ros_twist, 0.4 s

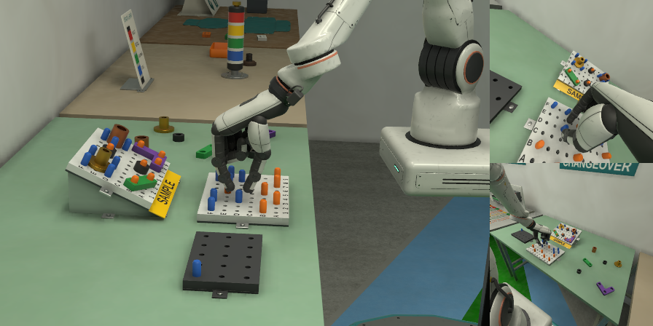R 541 279 58, 0 0 -100, 97 -25 0, 6, tips 21 46 177, 22 83 178, 9 64 89, -14 61 80, -31 59 72. Camera 595 1799 591, -4 -95 -31, -100 3 3

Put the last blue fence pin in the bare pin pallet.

twist: {linear: {x: 0.037, y: 0.168, z: 0.080}, angular: {x: -0.02, y: 0.01, z: 0.16}}
gripper: {position: 0.007}
thumb: {thumb_x: 0.000, thumb_y: 0.000, thumb_z: 0.000}
index: {index_x: 0.001, index_y: 0.003, index_z: 0.000}
middle: {middle_x: 0.000, middle_y: -0.004, middle_z: 0.026}
ring: {ring_x: 0.001, ring_y: -0.007, ring_z: 0.019}
little: {little_x: 0.000, little_y: -0.006, little_z: 0.022}
